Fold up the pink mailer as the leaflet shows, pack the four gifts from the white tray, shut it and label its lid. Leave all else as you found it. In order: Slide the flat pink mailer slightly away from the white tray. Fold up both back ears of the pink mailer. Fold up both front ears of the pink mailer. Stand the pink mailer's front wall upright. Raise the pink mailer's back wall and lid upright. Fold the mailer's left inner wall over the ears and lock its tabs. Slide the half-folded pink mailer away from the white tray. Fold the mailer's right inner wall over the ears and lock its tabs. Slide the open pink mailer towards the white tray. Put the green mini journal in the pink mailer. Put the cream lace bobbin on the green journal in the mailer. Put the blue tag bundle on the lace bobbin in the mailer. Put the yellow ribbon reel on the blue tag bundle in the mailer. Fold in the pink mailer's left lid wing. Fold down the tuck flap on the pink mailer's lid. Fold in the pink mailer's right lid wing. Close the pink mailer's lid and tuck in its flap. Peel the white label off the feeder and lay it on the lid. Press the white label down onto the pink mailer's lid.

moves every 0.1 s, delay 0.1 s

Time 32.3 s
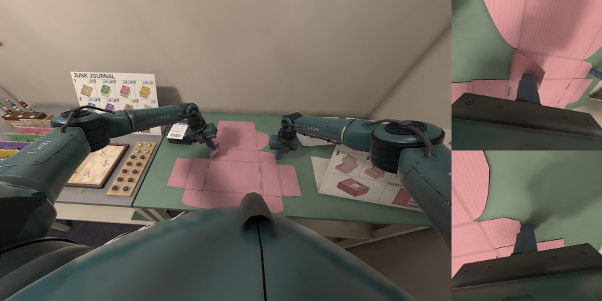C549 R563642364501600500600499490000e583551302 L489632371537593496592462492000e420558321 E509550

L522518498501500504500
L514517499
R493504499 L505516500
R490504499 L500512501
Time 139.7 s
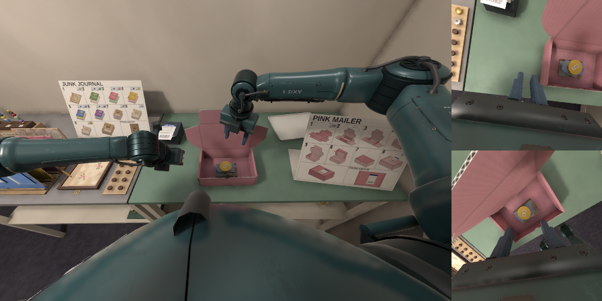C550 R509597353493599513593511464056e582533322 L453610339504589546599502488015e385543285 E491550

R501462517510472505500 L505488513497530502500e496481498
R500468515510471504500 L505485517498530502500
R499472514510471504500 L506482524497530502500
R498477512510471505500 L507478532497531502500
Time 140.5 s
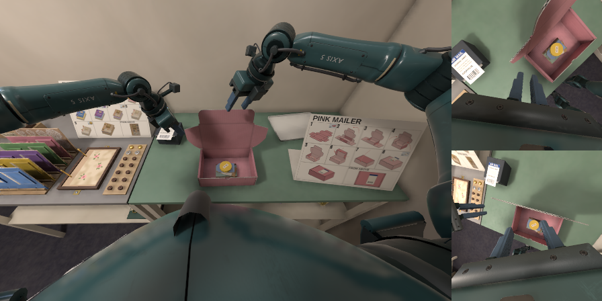C550 R509573365462590523582522553056e594528316 L458594363531593521550503413015e392532293 E491550

R498494507508476504500 L501504535498525502500
R499496507508478504500 L500509531499521502500
R500499506507481504500 L499514524499517501500
R500500505507482503500 L498517519500514501500
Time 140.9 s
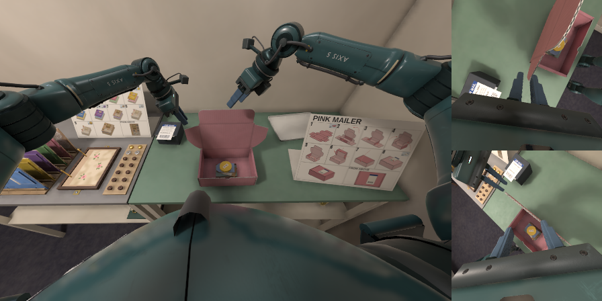C550 R508571368449584518557517580056e596531315 L459596377534594506516501401015e410537304 E491550

R500501506507481503500 L497522514500511501500
R501503508508476504500 L498537505500506501500
R502507510509473504500 L500544498
R502509510510474504500 L499527498
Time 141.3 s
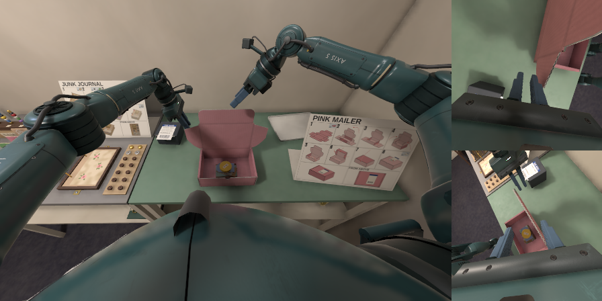C550 R508572371441580508527510596056e595536315 L459610381534594501502500400015e426545308 E491550

R501512508509477504500 L499507499
R501519505505485503500
R501527503502494501500
R500531501501498500500 L499500501
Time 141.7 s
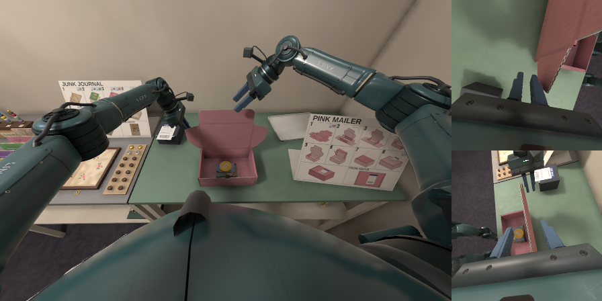C550 R509579374436577498498501600056e591542317 L459614381534594501503500400015e427548308 E491550

R500528501501500500460
R500515500500500500460
R500504500500500500460
R500500500500500500460
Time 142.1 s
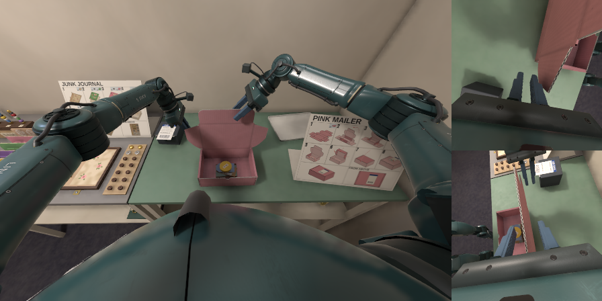C550 R509588374436577498497500600041e591547317 L459614381534594501503501400015e427548308 E491550

R500500500500500500464
hold
hold
hold
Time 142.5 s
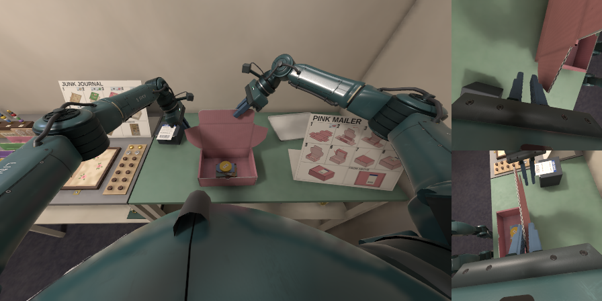C550 R509588374436576498497500600005e591547317 L459614381534594501503501400015e427548308 E491550

hold
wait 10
L500499500
hold
hold
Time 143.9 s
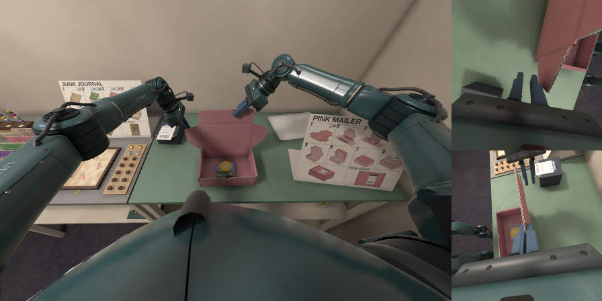C550 R509588374436576498497500600002e591547317 L459614381534594501503501400015e427548308 E491550

R501499499 L500502490501500497513
R501499499500499500500 L502503480501500493535
L507502477501500490500
L516502480500500489500
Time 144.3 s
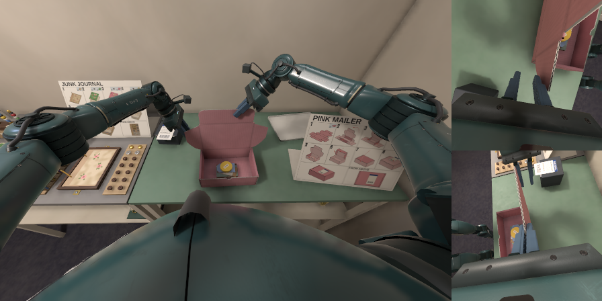C550 R509588374436577496495501600002e591547317 L461614375542591503503502400035e413550303 E491550

R501500502 L523502485500500487500
L527503490500500484500
L528502495500500483500
L528502499501500485485
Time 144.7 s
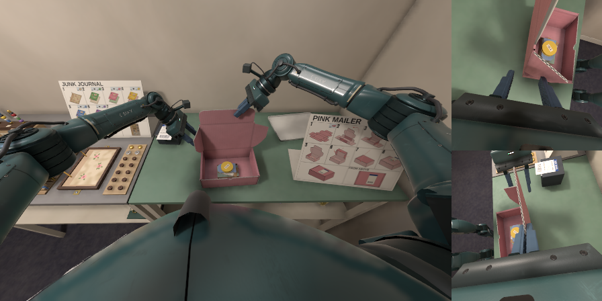C550 R510588374436577497495501600002e591547317 L469615370558581503503501400050e409554301 E491550

L527500500500500487500
L524498500499500490472
L517498504499500494500
L509498507500500497470
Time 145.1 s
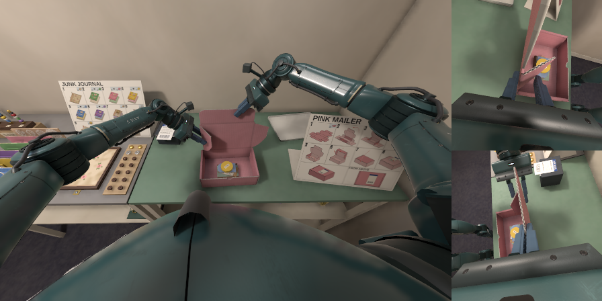C550 R510588374436577497496500600002e591547317 L479615370571570502503500400027e412560300 E491550

L506498508
L503499508
L502499505
L502499503
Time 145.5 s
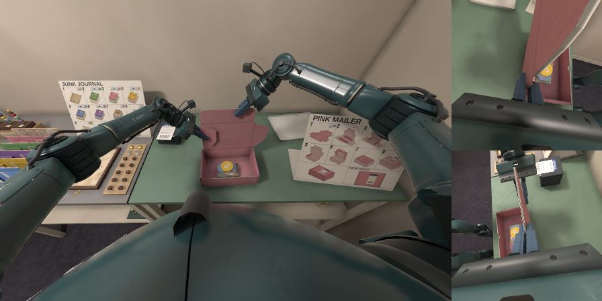C550 R510588374436577498496500600002e591547317 L480614373572569502503500400006e417560302 E491550

hold
hold
R498501499500500501510
hold
hold
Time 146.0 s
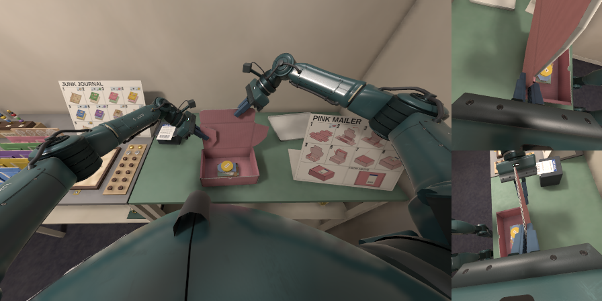C550 R510588374436577498496500600008e591547317 L480614373572569502503500400006e418560302 E491550

hold
R500496500
R502477500500499500500
R504459503500498500500e499478504
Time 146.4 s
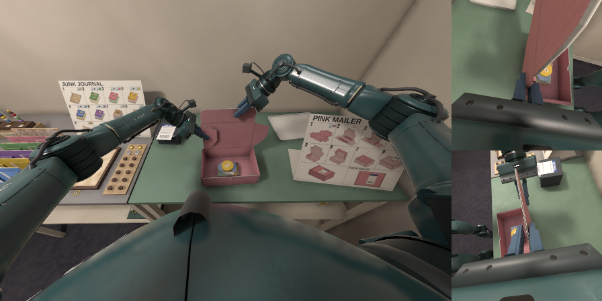C550 R509586374436576498496500600012e591545317 L481614373572569502503500400006e418560302 E491550

R499469514e487483509
R493492523e476495512
R493517516
R498530501500500500532
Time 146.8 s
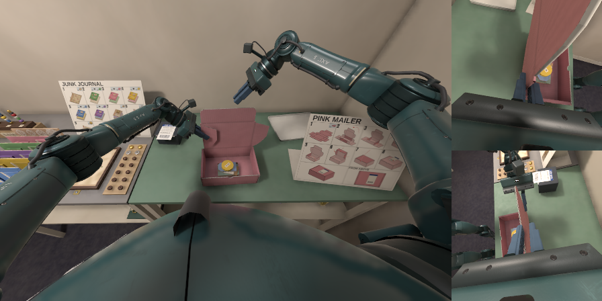C550 R509576380436576497495500600012e586541320 L481614373572569502503500400006e418560302 E491550

R501524487
R502513480500501500540
R501514481500500500539
R501521484500500499532
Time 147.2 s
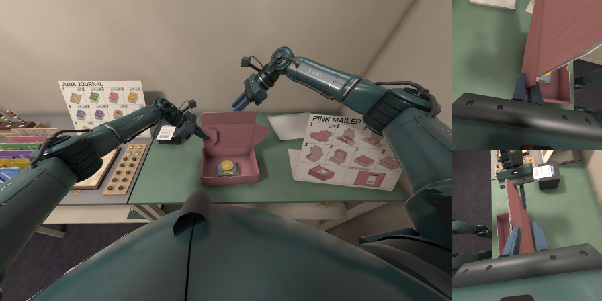C550 R508585377435576497495499600030e589545318 L481615373572569502502501400006e418560302 E491550

R501527490
R501531495499499499500
R501532498
R501529497500500499485
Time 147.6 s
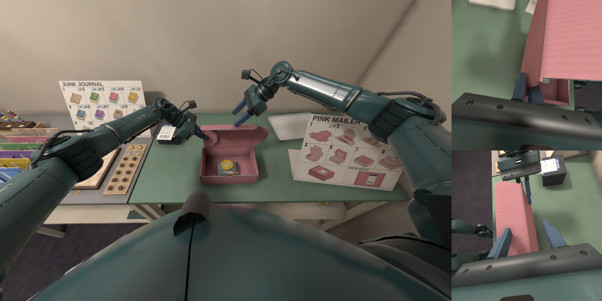C550 R509594372435576497495500600062e591549316 L481615373572569502502501400007e419560302 E491550

R501522497
R501515497501500499472
R500509499501500499500
R500506501500500499474
